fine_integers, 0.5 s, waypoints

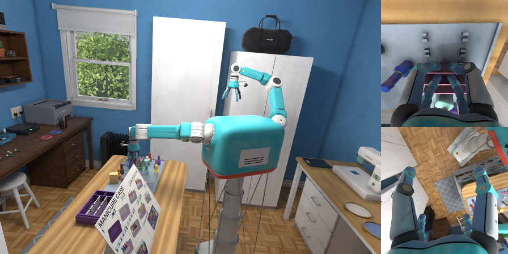R 395 -141 523, 0 0 -100, 0 100 0, 126, tips 0 -73 123, 72 0 123, 0 72 123, -72 0 123. L 485 557 49, -1 1 -100, 94 34 0, 21, tips 0 17 123, 17 0 123, 0 -18 123, -18 0 123. Base. Camera -978 747 824, 87 -37 -33, -36 -93 8
39487,-14100,52322,4,-31387,-23,12610,0,-7255,12322,7237,0,12328,0,7238,12328,-7237,0,12328,48542,55655,4904,-17993,-25601,-48,2144,0,1701,12281,1720,0,12312,0,-1783,12277,-1751,0,12349,0,0,0

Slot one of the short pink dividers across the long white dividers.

39483,-14102,52327,4,-31382,-22,12610,0,-7253,12323,7235,0,12329,0,7235,12329,-7235,0,12329,48551,55737,4846,-17992,-25603,-76,1280,0,1301,12281,1220,0,12312,0,-1383,12277,-1151,0,12249,13,0,0
